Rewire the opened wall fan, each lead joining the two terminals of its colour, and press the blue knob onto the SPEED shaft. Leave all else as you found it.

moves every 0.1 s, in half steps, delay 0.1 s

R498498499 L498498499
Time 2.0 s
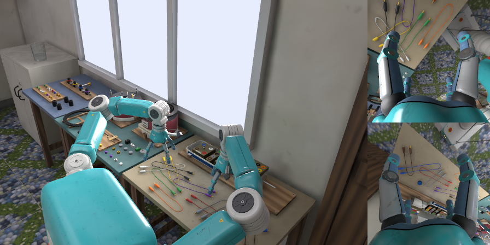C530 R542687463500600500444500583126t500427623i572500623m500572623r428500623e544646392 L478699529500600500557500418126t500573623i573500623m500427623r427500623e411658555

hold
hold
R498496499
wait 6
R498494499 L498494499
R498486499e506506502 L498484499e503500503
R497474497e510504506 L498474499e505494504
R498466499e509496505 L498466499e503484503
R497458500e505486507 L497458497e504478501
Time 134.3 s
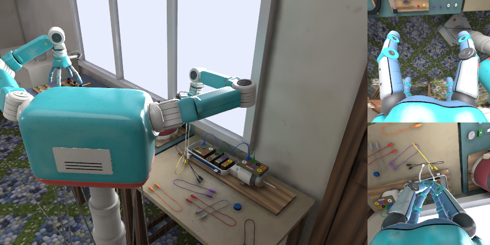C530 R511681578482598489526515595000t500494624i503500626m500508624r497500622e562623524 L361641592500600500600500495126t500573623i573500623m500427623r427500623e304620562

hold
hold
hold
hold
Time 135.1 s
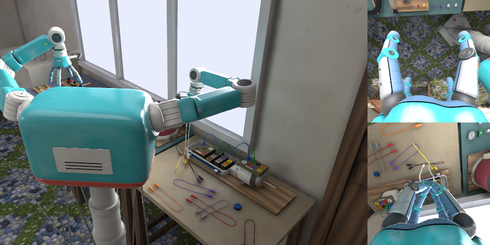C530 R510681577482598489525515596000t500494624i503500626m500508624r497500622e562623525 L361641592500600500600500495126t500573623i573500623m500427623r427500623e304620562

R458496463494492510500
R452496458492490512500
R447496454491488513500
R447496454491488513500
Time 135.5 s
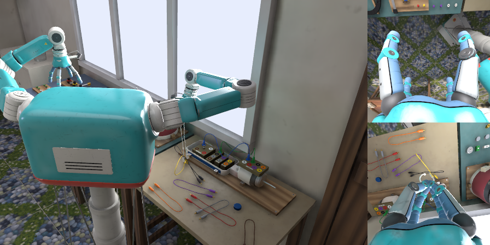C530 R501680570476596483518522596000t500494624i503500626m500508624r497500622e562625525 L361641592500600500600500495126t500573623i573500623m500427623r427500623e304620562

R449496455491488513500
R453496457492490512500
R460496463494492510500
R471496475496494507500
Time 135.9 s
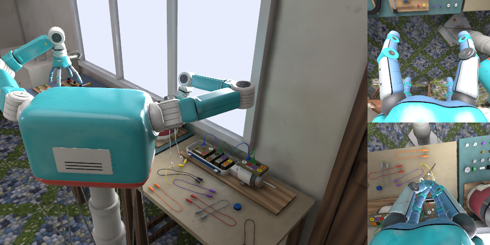C530 R490680561469592475508528596000t500494624i503500626m500508624r497500622e561627527 L361641592500600500600500495126t500573623i573500623m500427623r427500623e304620562

R482498484
R491498492499498502500
hold
hold
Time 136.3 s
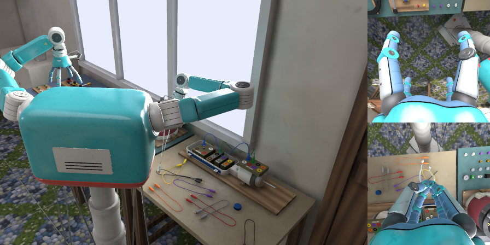C530 R486680558467591473505530595000t500494624i503500626m500508624r497500622e561627528 L361641592500600500600500495126t500573623i573500623m500427623r427500623e304620562

hold
hold
hold
hold
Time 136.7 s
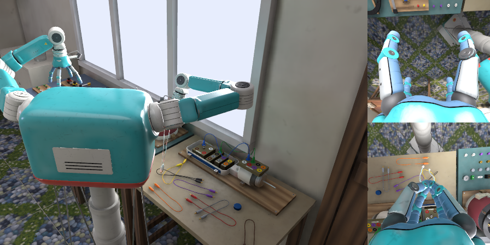C530 R487680558467590473505530595000t500494624i503500626m500508624r497500622e561627528 L361641592500600500600500495126t500573623i573500623m500427623r427500623e304620562

hold
hold
R500498497
hold
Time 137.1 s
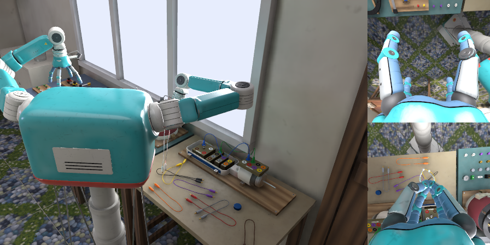C530 R487680558467591473505530595000t500494624i503500626m500508624r497500622e561627528 L361641592500600500600500495126t500573623i573500623m500427623r427500623e304620562

hold
hold
hold
hold
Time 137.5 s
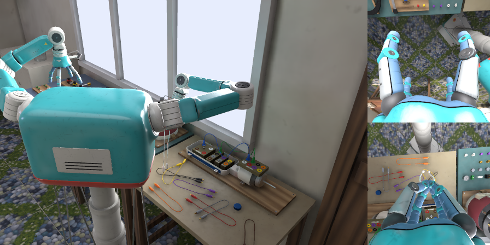C530 R487680558467591473505530595000t500494624i503500626m500508624r497500622e561627528 L361641592500600500600500495126t500573623i573500623m500427623r427500623e304620562

hold
hold
hold
hold
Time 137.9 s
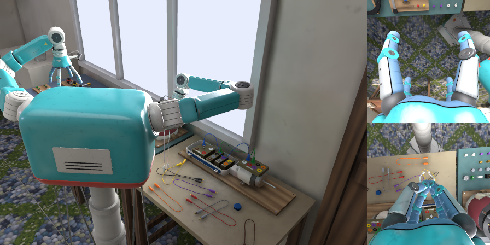C530 R487680558467591473505530595000t500494624i503500626m500508624r497500622e561627528 L361641592500600500600500495126t500573623i573500623m500427623r427500623e304620562

hold
hold
hold
hold
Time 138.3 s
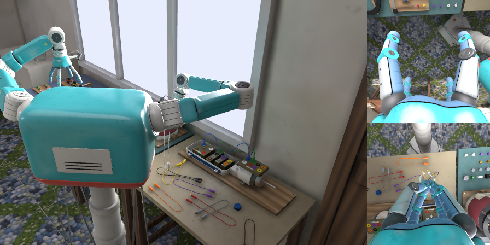C530 R487680558467591473505530595000t500494624i503500626m500508624r497500622e561627528 L361641592500600500600500495126t500573623i573500623m500427623r427500623e304620562

hold
hold
hold
hold
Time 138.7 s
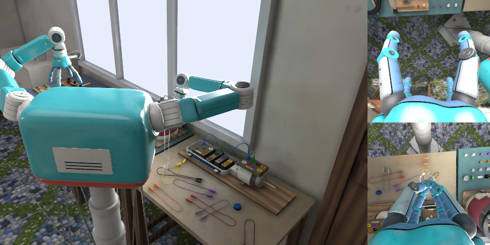C530 R487680558467591473505530595000t500494624i503500626m500508624r497500622e561627528 L361641592500600500600500495126t500573623i573500623m500427623r427500623e304620562

hold
hold
hold
hold
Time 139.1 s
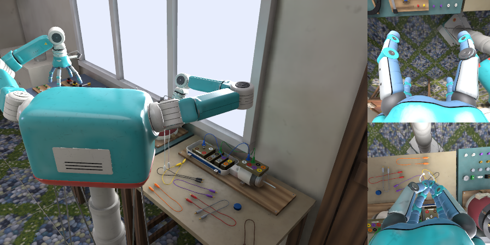C530 R487680558467591473505530595000t500494624i503500626m500508624r497500622e561627528 L361641592500600500600500495126t500573623i573500623m500427623r427500623e304620562

hold
hold
hold
hold
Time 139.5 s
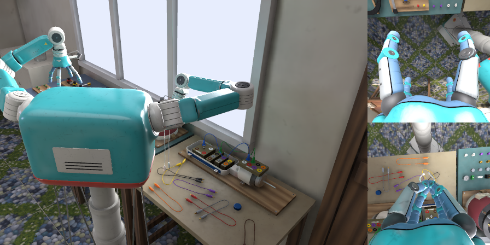C530 R487680558467591473505530595000t500494624i503500626m500508624r497500622e561627528 L361641592500600500600500495126t500573623i573500623m500427623r427500623e304620562

hold
hold
hold
hold
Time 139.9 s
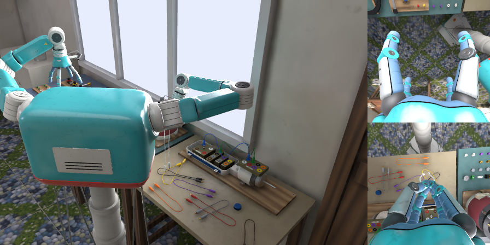C530 R487680558467591473505530595000t500494624i503500626m500508624r497500622e561627528 L361641592500600500600500495126t500573623i573500623m500427623r427500623e304620562

hold
hold
hold
hold
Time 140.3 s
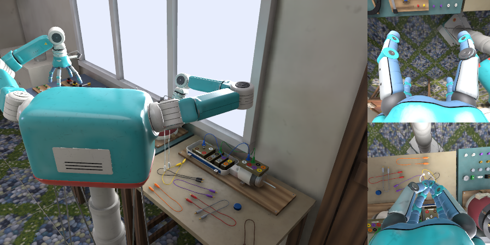C530 R487680558467591473505530595000t500494624i503500626m500508624r497500622e561627528 L361641592500600500600500495126t500573623i573500623m500427623r427500623e304620562

hold
hold
hold
hold
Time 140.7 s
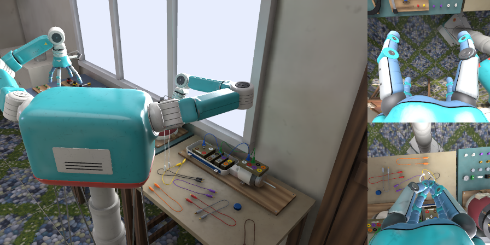C530 R487680558467591473505530595000t500494624i503500626m500508624r497500622e561627528 L361641592500600500600500495126t500573623i573500623m500427623r427500623e304620562

hold
hold
hold
hold
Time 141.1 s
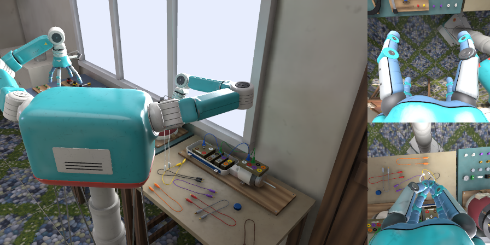C530 R487680558467591473505530595000t500494624i503500626m500508624r497500622e561627528 L361641592500600500600500495126t500573623i573500623m500427623r427500623e304620562

hold
hold
hold
hold
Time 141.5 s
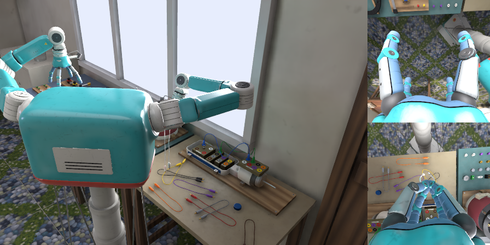C530 R487680558467591473505530595000t500494624i503500626m500508624r497500622e561627528 L361641592500600500600500495126t500573623i573500623m500427623r427500623e304620562

hold
hold
hold
hold
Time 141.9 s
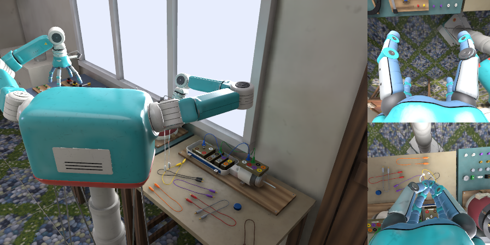C530 R487680558467591473505530595000t500494624i503500626m500508624r497500622e561627528 L361641592500600500600500495126t500573623i573500623m500427623r427500623e304620562

hold
hold
hold
hold
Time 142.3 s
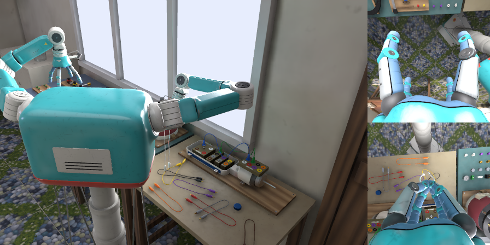C530 R487680558467591473505530595000t500494624i503500626m500508624r497500622e561627528 L361641592500600500600500495126t500573623i573500623m500427623r427500623e304620562

hold
hold
hold
hold
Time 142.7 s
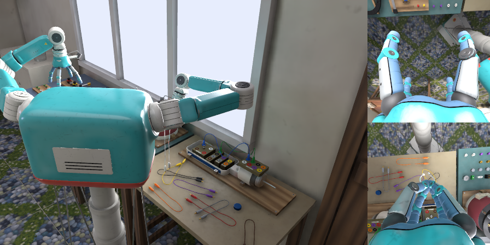C530 R487680558467591473505530595000t500494624i503500626m500508624r497500622e561627528 L361641592500600500600500495126t500573623i573500623m500427623r427500623e304620562

hold
hold
hold
R477504509
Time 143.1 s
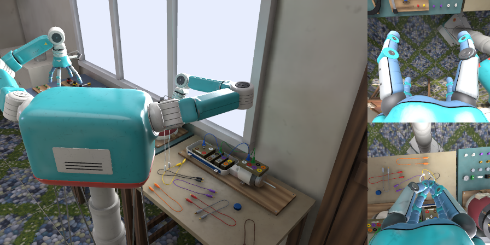C530 R487680558467591473505530595000t500494624i503500626m500508624r497500622e561627528 L361641592500600500600500495126t500573623i573500623m500427623r427500623e304620562

R452510519
R439514524
R442514524
R443514522e461518551
